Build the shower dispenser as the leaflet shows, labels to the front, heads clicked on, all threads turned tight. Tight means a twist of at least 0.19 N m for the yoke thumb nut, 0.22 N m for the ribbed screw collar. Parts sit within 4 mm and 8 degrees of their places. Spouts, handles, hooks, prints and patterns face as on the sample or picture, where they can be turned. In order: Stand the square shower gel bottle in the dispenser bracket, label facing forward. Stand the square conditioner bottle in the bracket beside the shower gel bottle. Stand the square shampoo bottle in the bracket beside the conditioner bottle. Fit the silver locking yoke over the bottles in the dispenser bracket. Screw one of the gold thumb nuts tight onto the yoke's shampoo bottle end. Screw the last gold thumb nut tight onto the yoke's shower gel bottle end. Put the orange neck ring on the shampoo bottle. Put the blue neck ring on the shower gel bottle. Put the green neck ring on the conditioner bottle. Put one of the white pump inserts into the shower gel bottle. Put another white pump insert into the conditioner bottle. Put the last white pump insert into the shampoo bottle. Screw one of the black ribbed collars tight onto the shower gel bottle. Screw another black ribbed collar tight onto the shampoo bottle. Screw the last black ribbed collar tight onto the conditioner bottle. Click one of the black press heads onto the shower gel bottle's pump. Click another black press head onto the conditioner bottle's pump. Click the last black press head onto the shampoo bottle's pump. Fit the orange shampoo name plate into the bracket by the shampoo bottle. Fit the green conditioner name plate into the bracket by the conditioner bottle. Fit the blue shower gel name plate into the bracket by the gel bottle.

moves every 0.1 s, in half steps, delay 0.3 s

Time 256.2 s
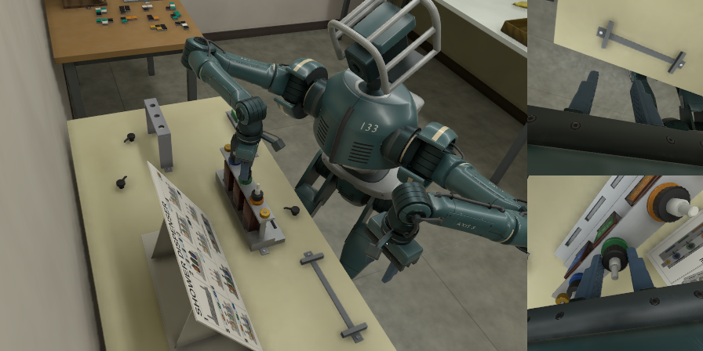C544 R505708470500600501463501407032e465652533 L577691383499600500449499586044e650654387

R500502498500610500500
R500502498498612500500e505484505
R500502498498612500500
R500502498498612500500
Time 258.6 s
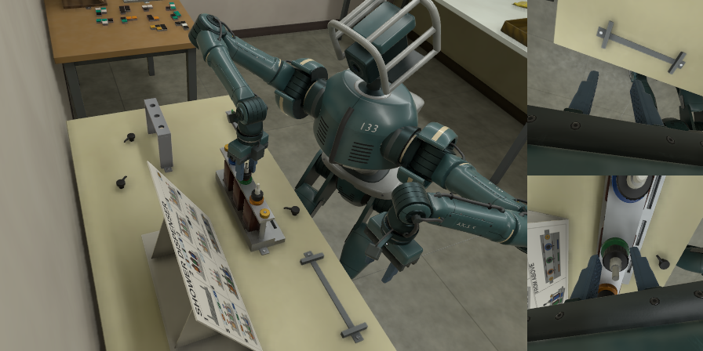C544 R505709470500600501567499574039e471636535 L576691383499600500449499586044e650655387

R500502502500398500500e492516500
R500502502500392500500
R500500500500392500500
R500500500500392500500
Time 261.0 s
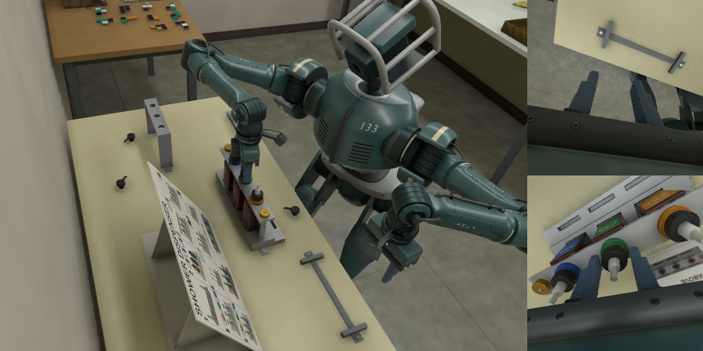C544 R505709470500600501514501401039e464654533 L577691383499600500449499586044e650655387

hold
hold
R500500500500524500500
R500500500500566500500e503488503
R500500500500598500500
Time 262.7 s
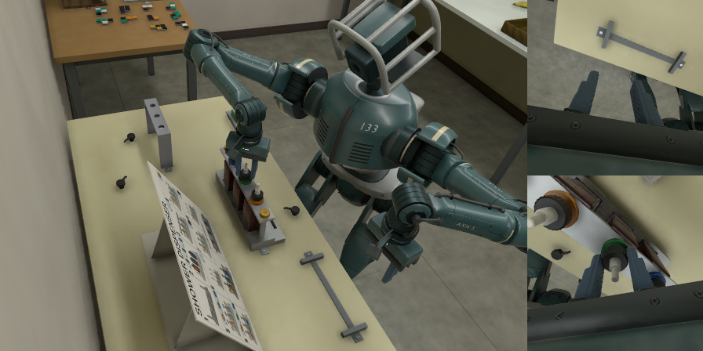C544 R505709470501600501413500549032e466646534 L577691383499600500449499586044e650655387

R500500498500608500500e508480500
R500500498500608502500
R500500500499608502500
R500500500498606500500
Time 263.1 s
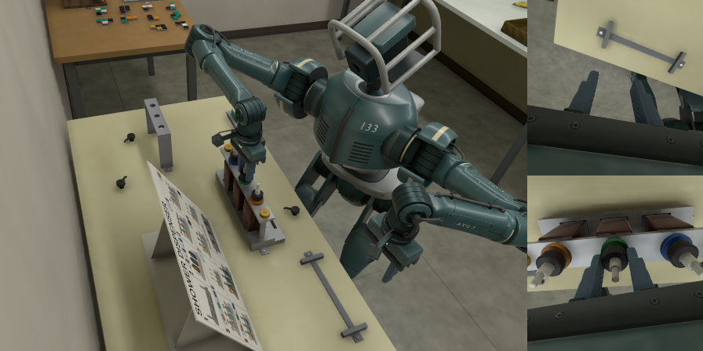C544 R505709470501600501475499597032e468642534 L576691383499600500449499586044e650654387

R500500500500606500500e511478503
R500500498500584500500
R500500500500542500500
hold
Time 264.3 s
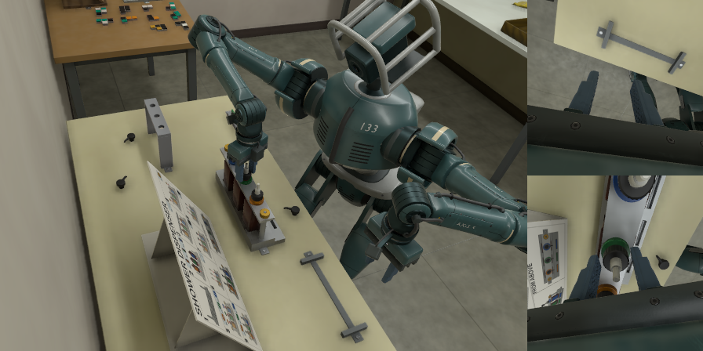C544 R505709470501600501567499575039e471637534 L576691383499600500449499586044e650655387

R500500500500402500500
R500500500500394500500e492516500
R500500500500392500500
R500500500500392500500
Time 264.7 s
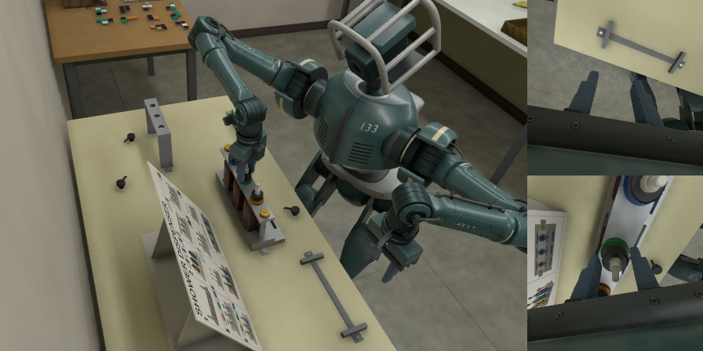C544 R505709470501600501540499592039e469640534 L577691383499600500449499586044e650655387

R500500500498390500500e492516502
R500500500498392500500
R500500500500392500500
R500502500500392500500
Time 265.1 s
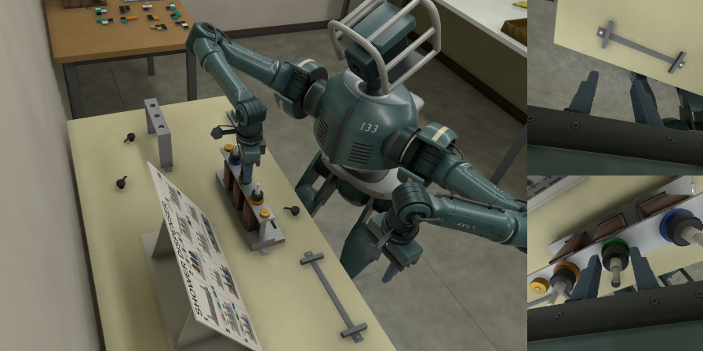C544 R505709470501600501452500588039e468643534 L576691383499600500449499586044e650655387

R498500500500392500500e496512499
R500500500500392500500
R500500500500392500500
R500500500500392500500
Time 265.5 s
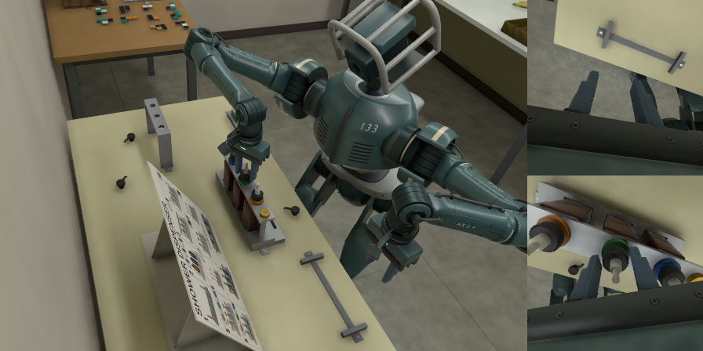C544 R505709470501600501407500536039e466647534 L576691383499600500449499586044e650655387

R500500500500392500500e498510499
R500500500500394500500
R500500500500392500500
R500500500500392500500e496512499
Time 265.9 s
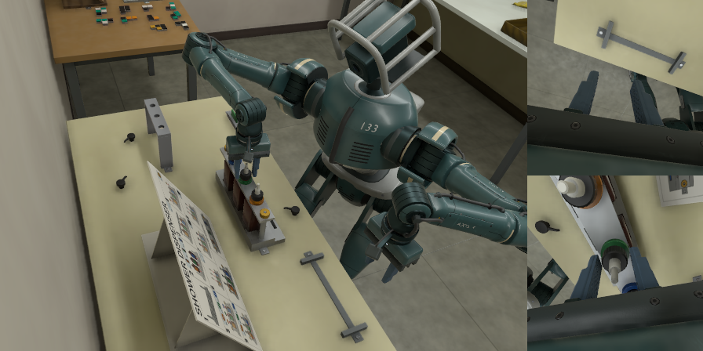C544 R505709470500600501414501449039e465650533 L577691383499600500449499586044e650655387

R500500502500392500500
R500500500500392500500
R500502500500414500500
R500500500500458500500
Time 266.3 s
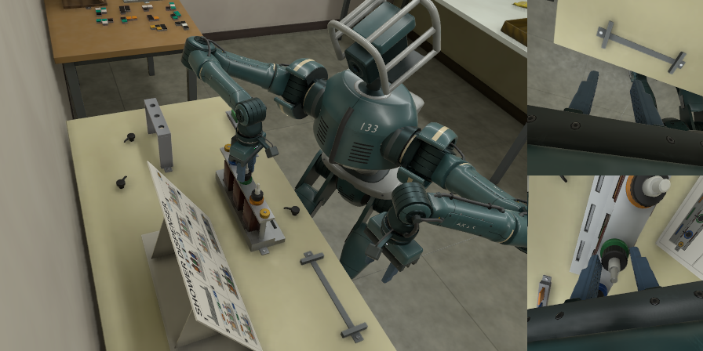C544 R505709470500600501467501406039e464653533 L576691383499600500449499586044e650655387

R500500500500490500500e500496502
Re502492501
R500500500500500500500
hold
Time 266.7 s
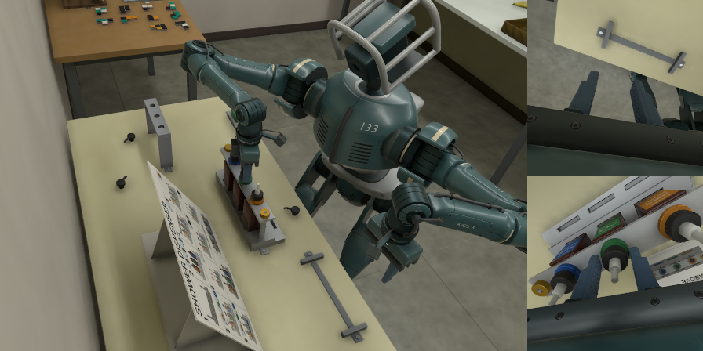C544 R505709470500600501515500401039e464655533 L576691383499600500449499586044e650655387

R500500500500500500461
hold
hold
hold
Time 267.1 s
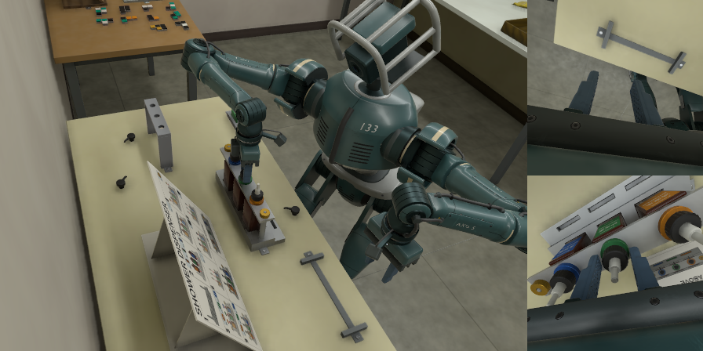C544 R505709470500600501515500401036e464654533 L577691383499600500449499586044e650655387

R500500500500522500500
R500500500500562500500
R500500500500590500500
R500500498500600500500e502486501
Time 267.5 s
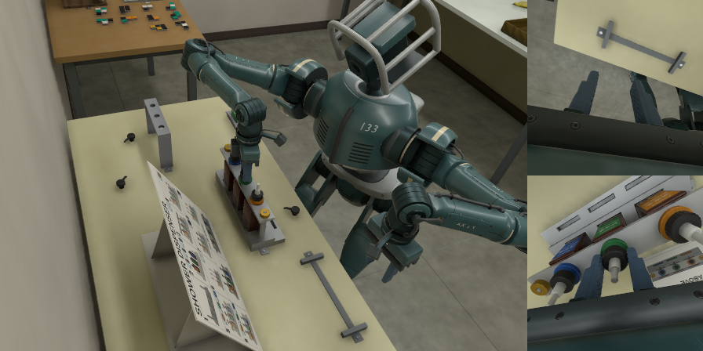C544 R505709470500600501513501401031e464654533 L577691383499600500449499586044e650655387

R500500498500602500500
R500500500498602500500
R500500500498602500500e505486505
R500500500500602500500
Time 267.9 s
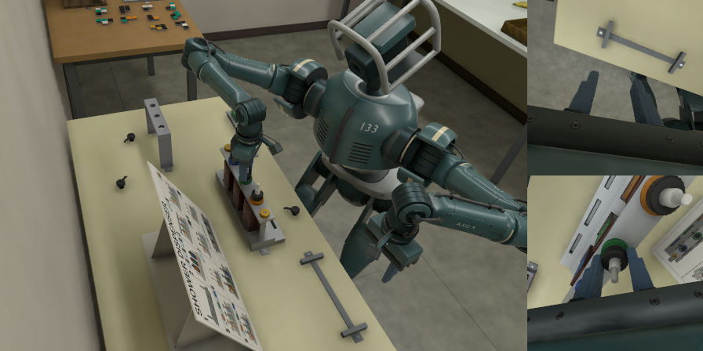C544 R505709470501600501451501413031e465652533 L576691383499600500449499586044e650654387

R500500498500602500500
R500500498498602500500e505484503
R500500500498602500500
R500500500500602500500
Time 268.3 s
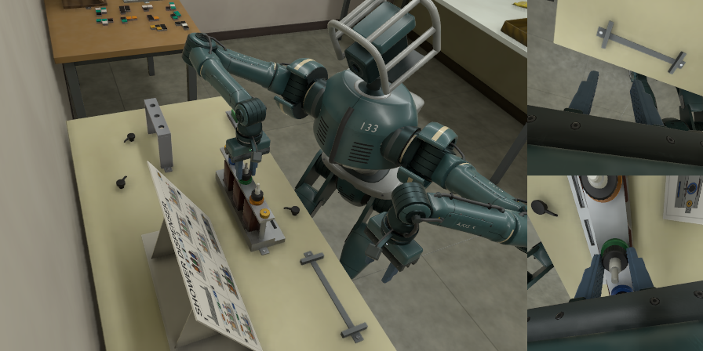C544 R505709470501600501404501471031e465649534 L577691383499600500449499586044e650655387

R500500498500600500500
R500500498500600500500e508482500
R500500500500592500500
R500500500498578500500
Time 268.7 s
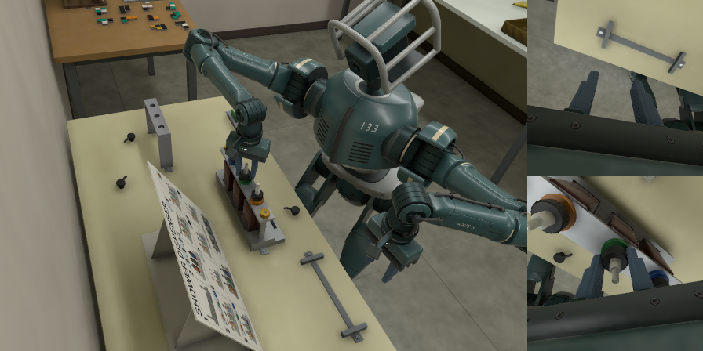C544 R505709470501600501415500552031e466646534 L577691383499600500449499586044e650654387

R500500500499566502500
R500500498500562500500
R500500498500562500500
R500500500500562500500e506484500
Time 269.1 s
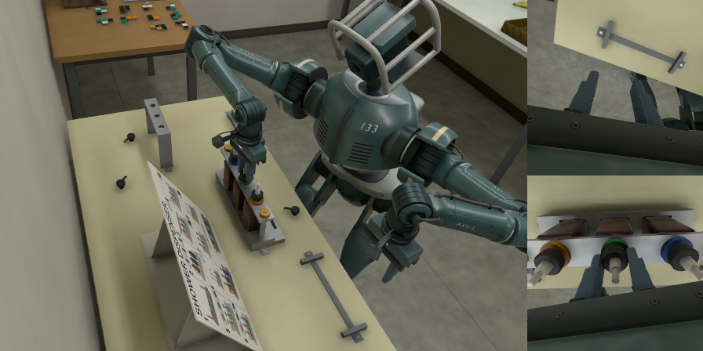C544 R505710470501600500455500589031e468643534 L576691383499600500449499586044e650655387

R500500498498562500500
R500500498498564500500
R500500500500478500500
hold
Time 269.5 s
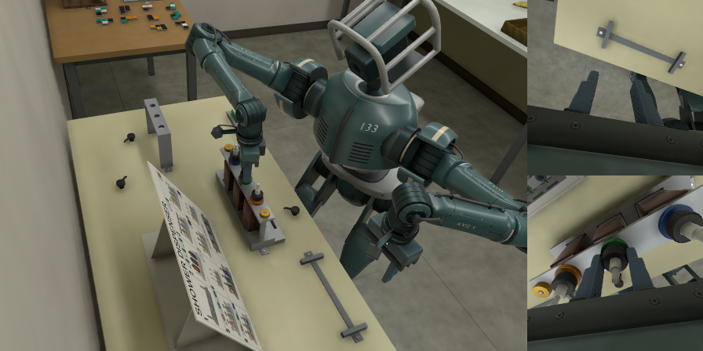C544 R505710470501600501503499600031e469641534 L577691383499600500449499586044e650654387

hold
hold
hold
R500500500500498500512
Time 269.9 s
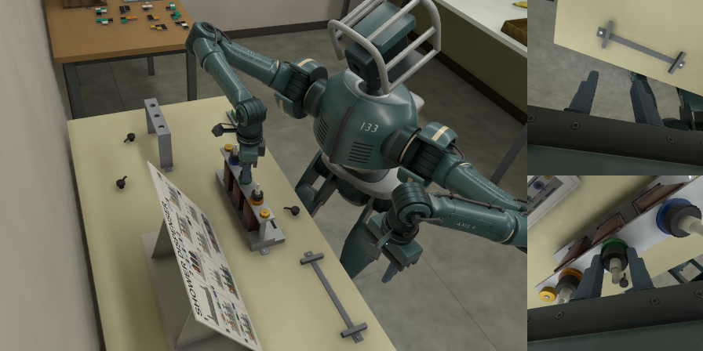C544 R505710470501600501495499600031e468642534 L576691383499600500449499586044e650654387

hold
hold
hold
R500490500
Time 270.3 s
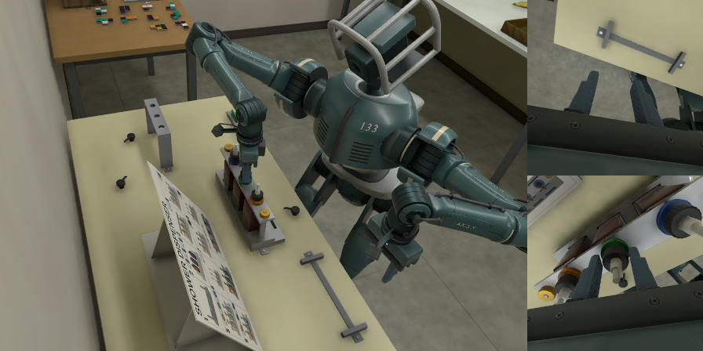C544 R505709470501600501494499600043e468642534 L577691383499600500449499586044e650654387

R500468500
R492446502
R479434507500498500500
R453450516500496500500e504498540
R420482525500492500500e496520555
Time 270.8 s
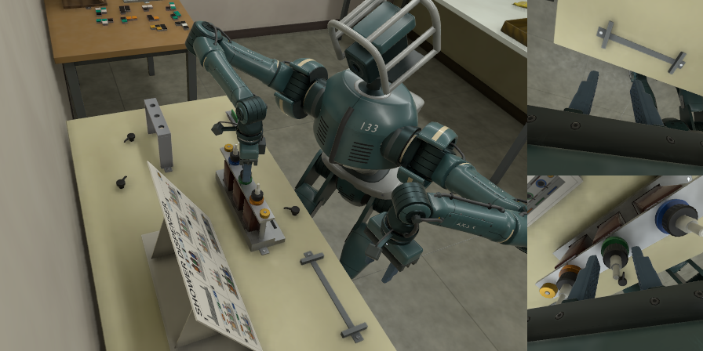C544 R504703470500600501494499600043e469640536 L577691383499600500449499586044e650654387

R400512530500484500500e492538556
R396524531502478500500
R399528532500474500500
R399530534500472500500
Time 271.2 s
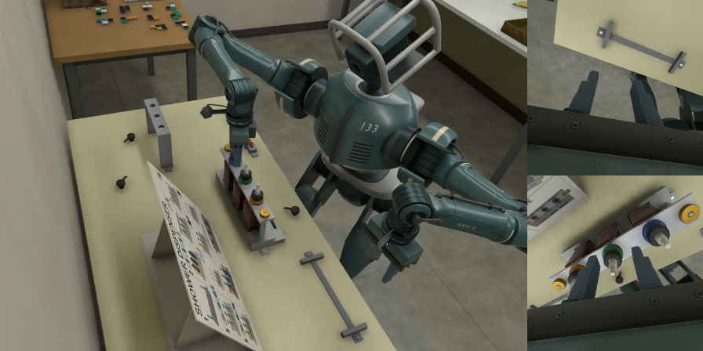C544 R492697474501600501489499599043e468644547 L577691383499600500449499586044e650654387

R400534538500472502500
R403534540500472502500
R406534545500472502500
R409534548500472502500e507524533
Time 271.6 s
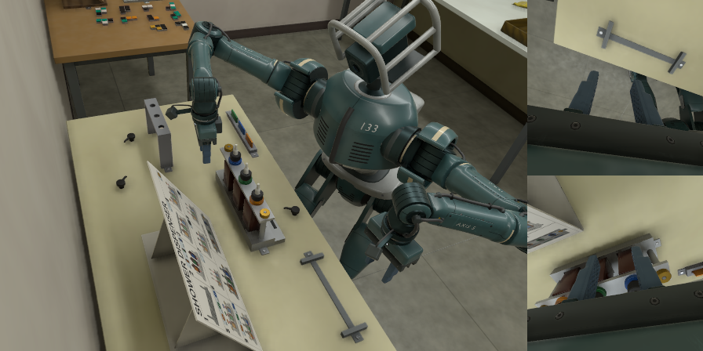C544 R467704482501600501468500595043e467653556 L576691383499600500449499586044e650655387

R410536552500472502500e508520531
R411534554498472500500e507522527
R416536557500472500500e506522523
R418538560500472502500e504518517
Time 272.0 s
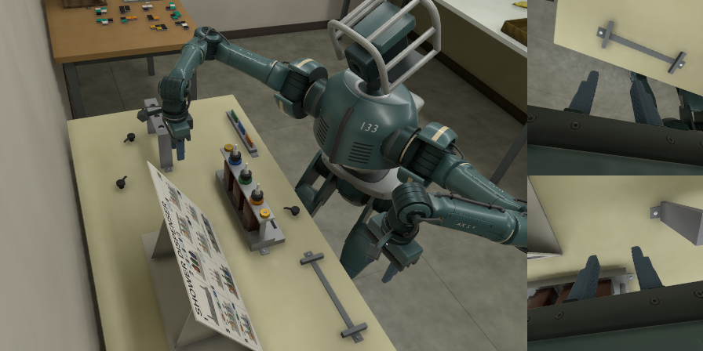C544 R450711490501600501451499587043e468659563 L577691383499600500449499586044e650655387

R419540564500472502500 L500500500
R420538566499472502500
R424538567500470500500
R425536571500470500500
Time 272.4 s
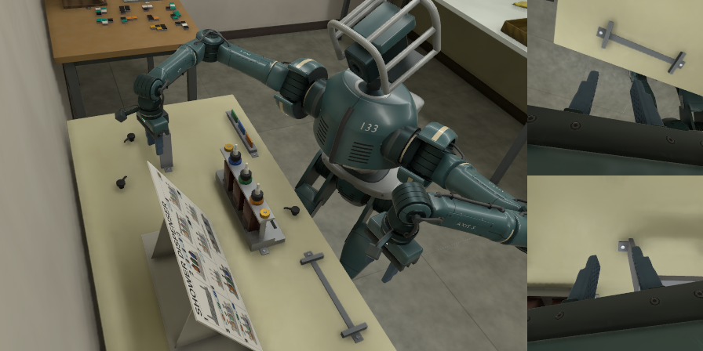C544 R431719503501600501434500575043e470664567 L576691383499600500449499586044e650655387

R431532576500472502500
R437530582500474502500
R449524583500478502500
R467516581500484502500
